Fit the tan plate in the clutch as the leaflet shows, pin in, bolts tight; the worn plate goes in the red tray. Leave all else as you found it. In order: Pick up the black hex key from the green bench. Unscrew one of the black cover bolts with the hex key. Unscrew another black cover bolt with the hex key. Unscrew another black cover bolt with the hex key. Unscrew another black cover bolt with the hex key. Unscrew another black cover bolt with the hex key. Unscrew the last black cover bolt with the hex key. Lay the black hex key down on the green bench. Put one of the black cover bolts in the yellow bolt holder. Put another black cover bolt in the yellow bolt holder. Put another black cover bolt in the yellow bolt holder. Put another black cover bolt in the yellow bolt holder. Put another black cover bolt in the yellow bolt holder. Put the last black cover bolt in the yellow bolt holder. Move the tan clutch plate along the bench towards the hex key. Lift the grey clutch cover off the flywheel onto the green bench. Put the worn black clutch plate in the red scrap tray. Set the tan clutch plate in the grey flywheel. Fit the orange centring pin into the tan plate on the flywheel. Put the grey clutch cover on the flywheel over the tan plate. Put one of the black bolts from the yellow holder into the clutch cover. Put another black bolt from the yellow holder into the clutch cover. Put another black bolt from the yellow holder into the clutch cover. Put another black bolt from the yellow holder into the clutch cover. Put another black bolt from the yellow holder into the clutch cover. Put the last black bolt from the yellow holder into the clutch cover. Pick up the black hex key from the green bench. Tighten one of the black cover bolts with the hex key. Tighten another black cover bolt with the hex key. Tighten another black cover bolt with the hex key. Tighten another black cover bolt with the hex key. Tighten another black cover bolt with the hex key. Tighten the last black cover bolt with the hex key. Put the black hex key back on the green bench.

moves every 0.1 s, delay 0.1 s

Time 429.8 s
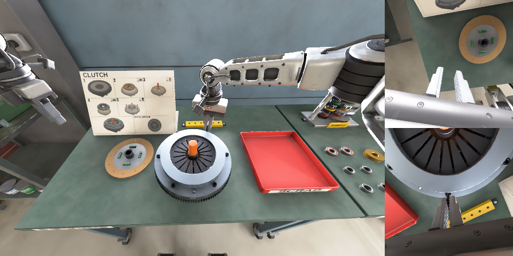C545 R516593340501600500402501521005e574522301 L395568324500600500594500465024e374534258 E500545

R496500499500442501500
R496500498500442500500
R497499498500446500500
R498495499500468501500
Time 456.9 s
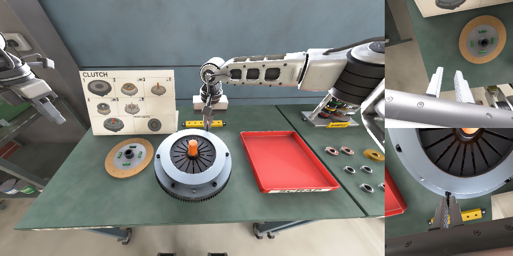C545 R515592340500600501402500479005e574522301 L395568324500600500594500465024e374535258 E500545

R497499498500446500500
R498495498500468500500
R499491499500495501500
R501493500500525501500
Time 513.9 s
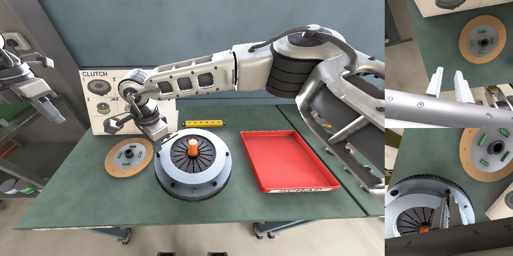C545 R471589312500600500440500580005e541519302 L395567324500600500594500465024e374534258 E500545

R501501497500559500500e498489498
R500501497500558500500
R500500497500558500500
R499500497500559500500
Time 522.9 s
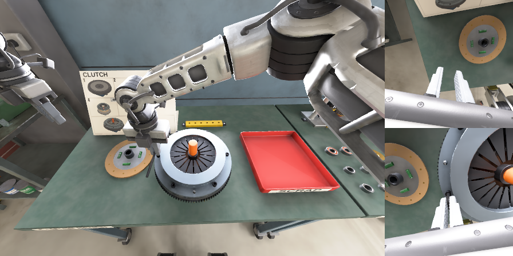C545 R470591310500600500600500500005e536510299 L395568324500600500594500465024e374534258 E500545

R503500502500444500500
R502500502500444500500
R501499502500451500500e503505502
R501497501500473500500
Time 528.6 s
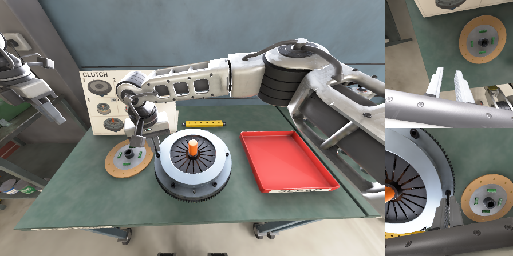C545 R469590313500600500404500472005e540523302 L395568324500600500594500465024e374534258 E500545

R500485500500506500500
R501478500500512500500
R503467500500521500500
R506461500500530500500
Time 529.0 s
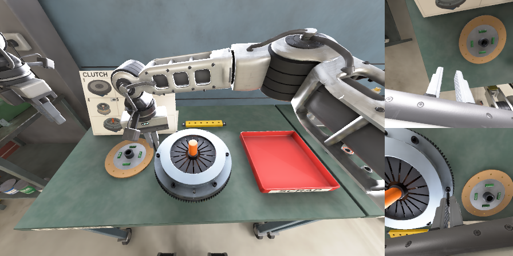C545 R470582313500600500401500486005e541517302 L395568324500600500594500465024e374534258 E500545

R515471500500540500500e515476497
R525486500500548500500e523479498
R530495500500552500500
R531499499500552500500
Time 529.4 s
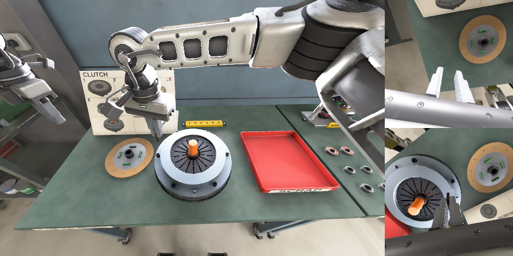C545 R478571313500600500412499548005e550508301 L395568324500600500594500465024e374534258 E500545

R531500499499552500500
R530500499499553500500
R530500498500553499500
R530500498500552499500
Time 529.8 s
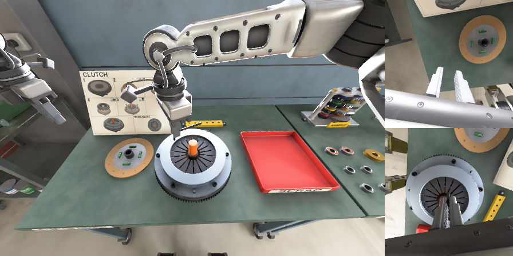C545 R489571312499600500463500593005e560505300 L395568324500600500594500465024e374534258 E500545

R529500498500552500500e524485490
R528500498500553500500e522485489
R527500498500553499500e521486488
R527500498500552500500e519488488
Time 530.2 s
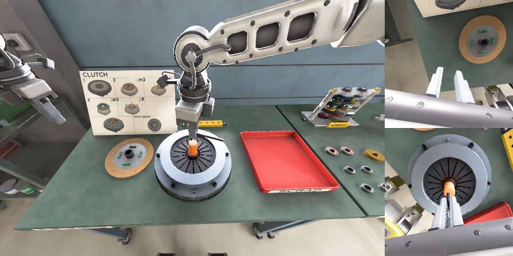C545 R504571311500600500549500587005e573498294 L395568324500600500594500465024e374535258 E500545

R527500499500552500500e520488487
R527499500500552500500e518488486
R526499500500552499500
R526500500500552499500
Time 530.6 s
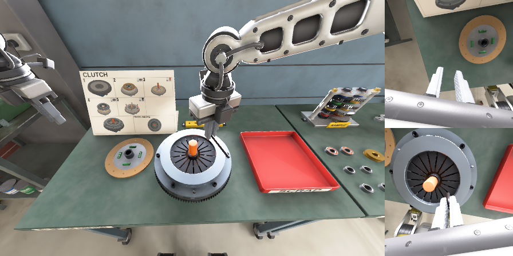C545 R516571311500600501597500526005e581493288 L395568324500600500594500465024e374534258 E500545

R526500501500552500500
R525501502500552500500
R521508501499547500500e508492490
R515516501500539500500e505500497
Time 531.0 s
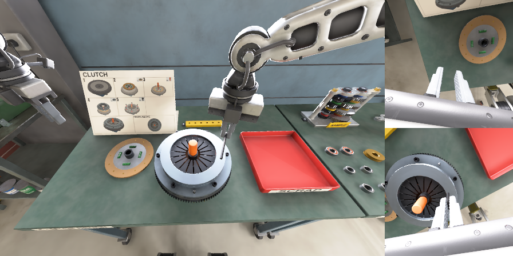C545 R527572311500600500587500451005e587489282 L395568324500600500594500465024e374534258 E500545

R508522501500528499500e504511506
R502525501500518500500e503518511
R500525501500514500500e502519512
R499525501500513500500e499516511
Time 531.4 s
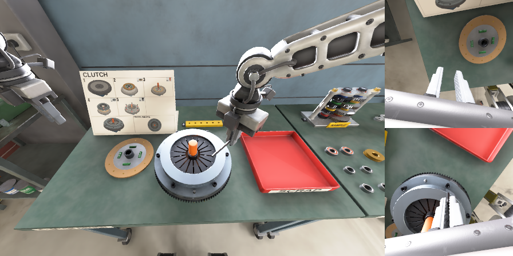C545 R530580311500600500564500423005e589494285 L395568324500600500594500465024e374534258 E500545

R499523501500511500500e499516510
R500519500500509500500e502517508
R500510500500506500500e503510504
hold
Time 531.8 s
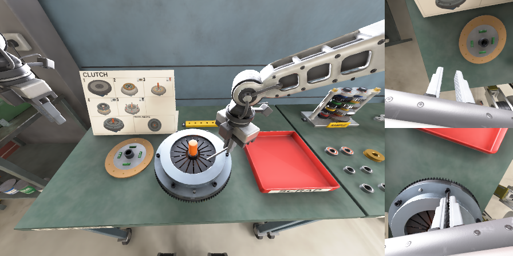C545 R530591311500600500548499413005e589502289 L395568324500600500594500465024e374534258 E500545

hold
hold
R500502501500498500500
R500504501500496500500
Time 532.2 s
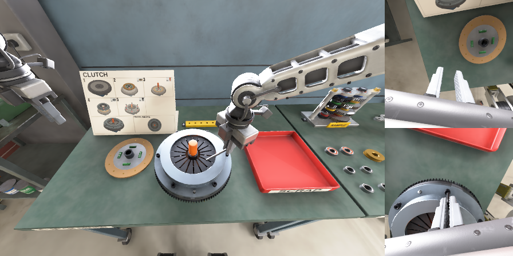C545 R530591312500600500548500412005e589502289 L395568324500600500594500465024e374534258 E500545

R500504500500495500500
R500502500500495500500
R500501500500496500500
hold
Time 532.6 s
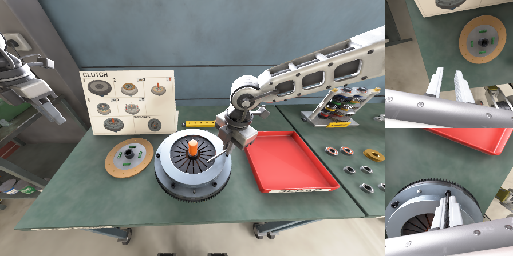C545 R530592312500600500554500416005e589503290 L395568324500600500594500465024e374534258 E500545

hold
R501500499500476501500
R502500498500452501500
R502500499500443500500
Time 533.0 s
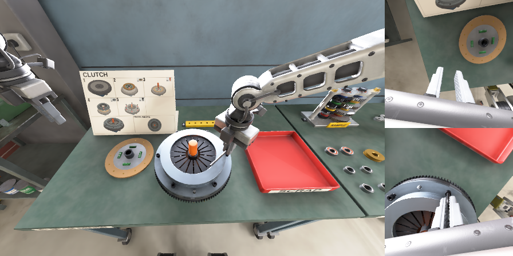C545 R530592311500600500581500441005e591505290 L395568324500600500594500465024e374534258 E500545

R502500499500443500500e505505499
R503500500500442500500
R503500500500442501500
R502500501500442501500e506506499
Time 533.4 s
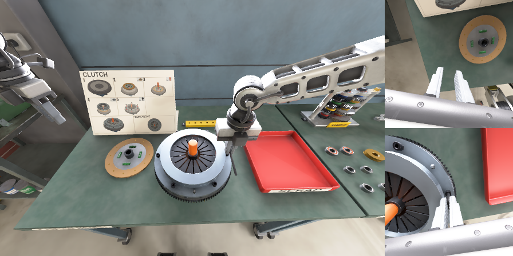C545 R531592311500600500597500523005e593508289 L395568324500600500594500465024e374534258 E500545

R502500502500442501500
R501500502501442500500
R501500503501443501500e503503499
R500500503500443501500
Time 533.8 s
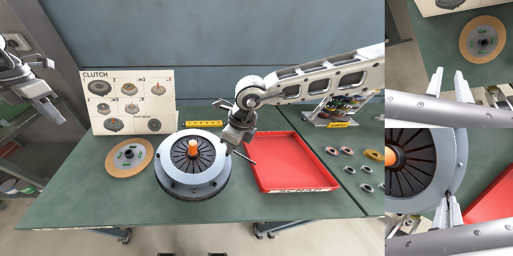C545 R532592312500600500545500589005e595510289 L395568324500600500594500465024e374534258 E500545

R499500503500442500500
R499500503500442500500
R498500503500442501500e501505501
R498500502500442501500
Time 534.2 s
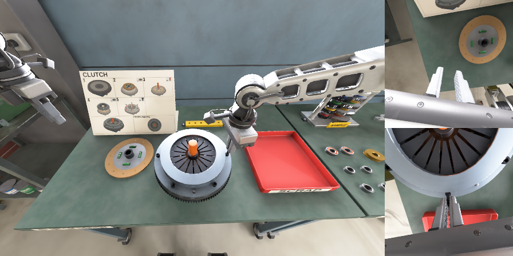C545 R533592313500600500460500592005e595512289 L395568324500600500594500465024e374534258 E500545

R497500502500442501500
R496500502500442500500e499504502
R496500501500442500500e498502502
R496500500500442501500e497503502
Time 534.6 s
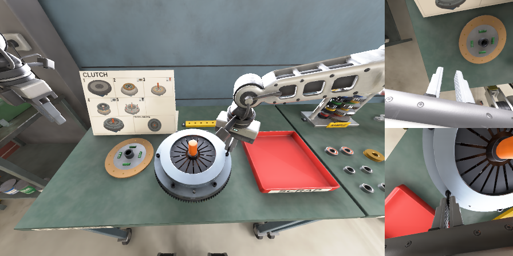C545 R531592314501600500404500528005e595514290 L395568323500600500594500465024e374534258 E500545

R496500500499443501500e498504502
R496500499499443500500e499504502
R497500498500442500500e500503501
R497500498500442501500
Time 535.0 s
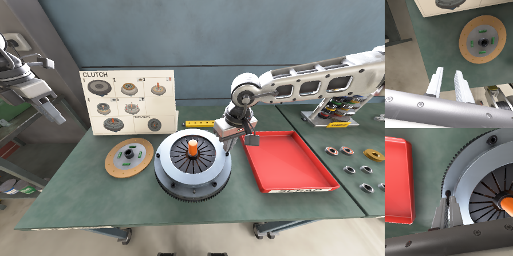C545 R530592314501600500417501445005e595515291 L395568323500600500594500465024e374534258 E500545

R498499498500447501500
R498495498500468500500
R499492500500495500500
R501494501500525500500e501493498
